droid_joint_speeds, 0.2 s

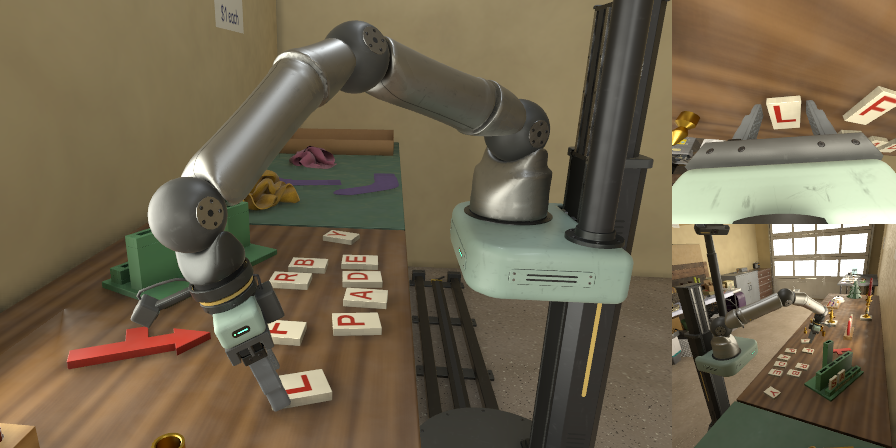R joints -33 66 32 64 -19 75 39, 402 476 25, -33 -14 -93, 38 -93 0, 63. Torso joints 457. Base. Camera 275 971 374, 10 -95 -30, -99 -11 0

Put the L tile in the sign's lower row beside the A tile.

[-0.01, 0.05, -0.02, 0.00, -0.01, -0.05, -0.01, 0.43, 0.000, 0.000, 0.000, 0.00]
